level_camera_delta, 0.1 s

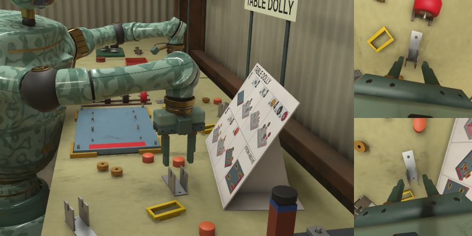R 10 417 907, 0 100 0, 95 0 32, 49. L -2 417 1622, 0 100 0, -18 0 98, 49. Base. Camera 495, 1 33 94, 100 -2 0

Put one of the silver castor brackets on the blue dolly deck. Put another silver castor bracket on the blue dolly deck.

R496514501500500500500 L496514497 B500500500
